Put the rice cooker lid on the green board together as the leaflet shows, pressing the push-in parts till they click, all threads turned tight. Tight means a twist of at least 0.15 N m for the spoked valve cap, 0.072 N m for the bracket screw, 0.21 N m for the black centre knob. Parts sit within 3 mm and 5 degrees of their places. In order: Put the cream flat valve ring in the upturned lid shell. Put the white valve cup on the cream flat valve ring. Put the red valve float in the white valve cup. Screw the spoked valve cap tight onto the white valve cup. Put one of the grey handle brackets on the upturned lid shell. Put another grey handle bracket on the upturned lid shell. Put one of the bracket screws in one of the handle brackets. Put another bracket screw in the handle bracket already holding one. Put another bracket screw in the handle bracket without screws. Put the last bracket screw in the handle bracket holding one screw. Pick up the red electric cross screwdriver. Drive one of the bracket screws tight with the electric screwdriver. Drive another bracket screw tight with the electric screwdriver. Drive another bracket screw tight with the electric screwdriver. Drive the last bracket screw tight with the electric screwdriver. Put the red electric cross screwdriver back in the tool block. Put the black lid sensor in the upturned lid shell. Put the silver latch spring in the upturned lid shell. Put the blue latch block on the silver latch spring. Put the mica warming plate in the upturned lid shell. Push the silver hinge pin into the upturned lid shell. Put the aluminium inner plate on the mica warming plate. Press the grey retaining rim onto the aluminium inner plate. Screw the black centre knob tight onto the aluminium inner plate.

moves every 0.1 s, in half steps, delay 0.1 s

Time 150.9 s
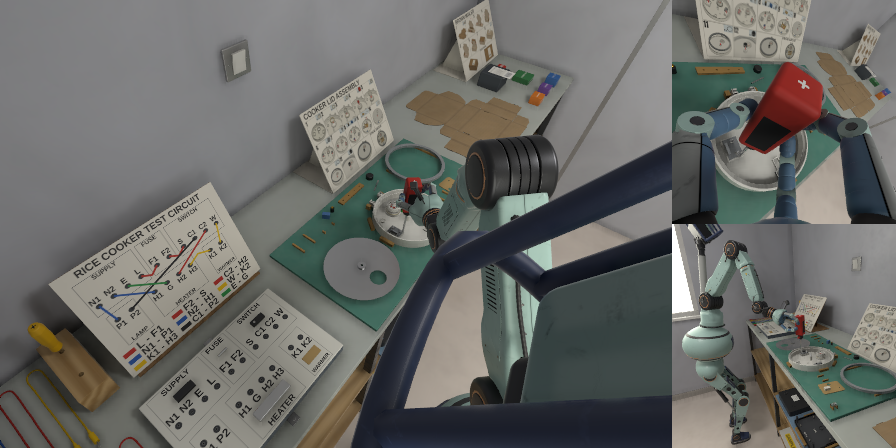C548 R561690447490538592599498511036t500462647i514514643m485513643e564587353

R498500501
hold
R497498499
hold
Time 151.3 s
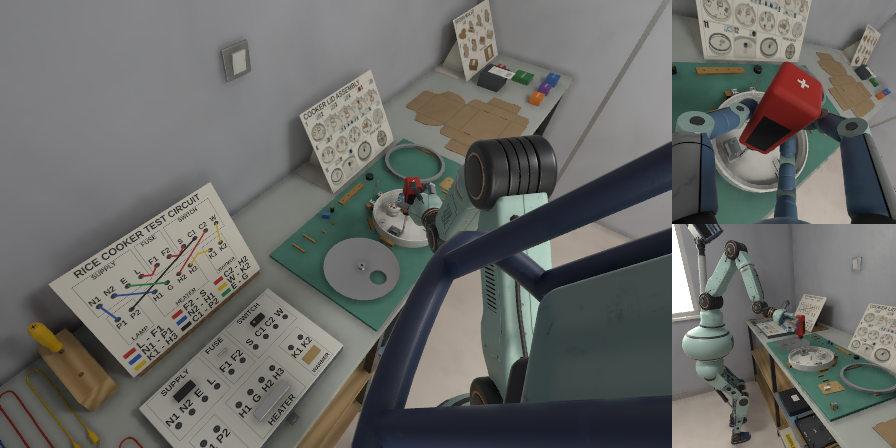C548 R561690447490538592599498511036t500462647i514514643m485513643e563587353

hold
hold
hold
R498500501
R496500502
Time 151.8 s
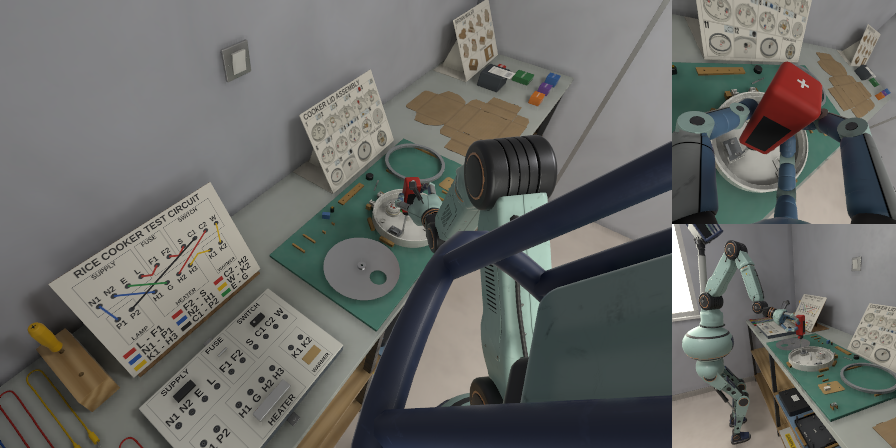C548 R561690447490537592599498511036t500462647i515514643m486513643e563588353

R496500500
R496498500
hold
hold
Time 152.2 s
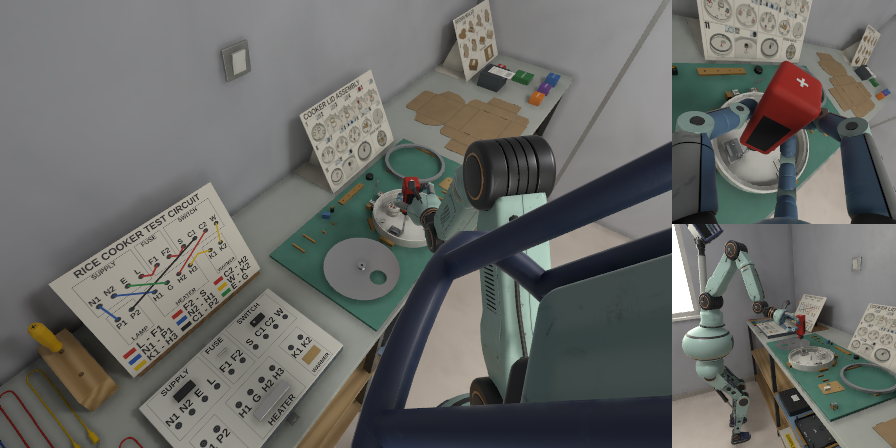C548 R560690447491538592599497511036t500462647i515514643m486514643e563588353

R500500500
hold
hold
R500498500t500527490i506484498
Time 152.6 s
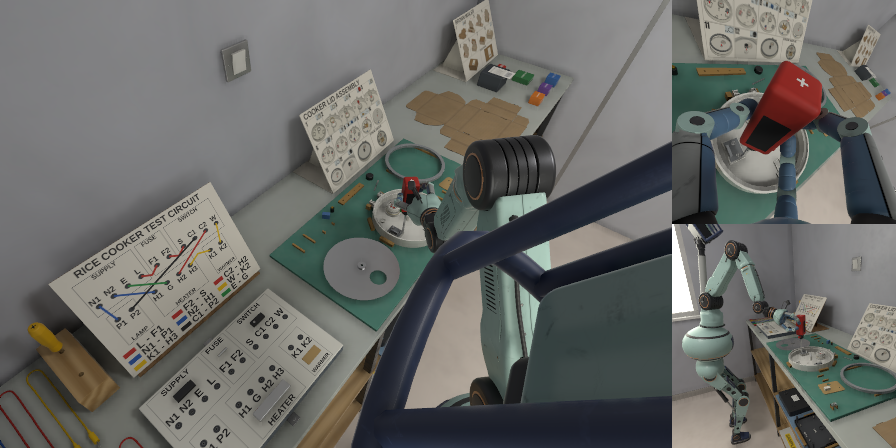C548 R560690447490538592599497511036t500462647i515514643m486514643e563588353

R497496499
hold
R497496499
hold
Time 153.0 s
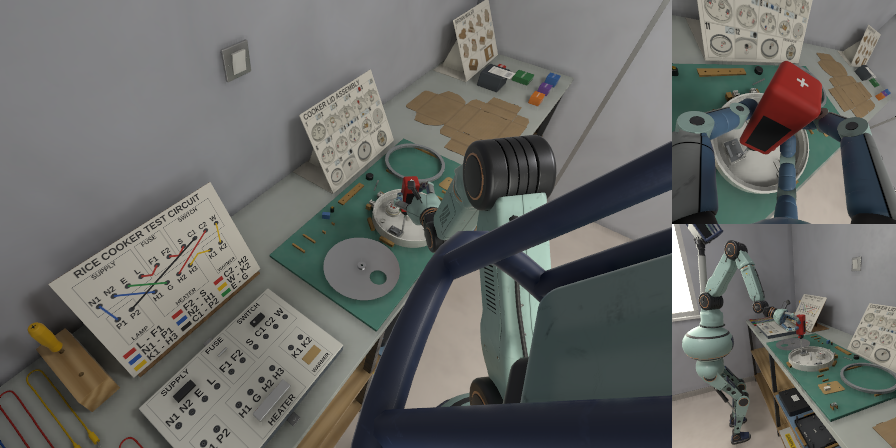C548 R560690447490538592599498511036t500462647i515514643m486513643e563587352

Rt500528490i505483498
hold
hold
R499498498
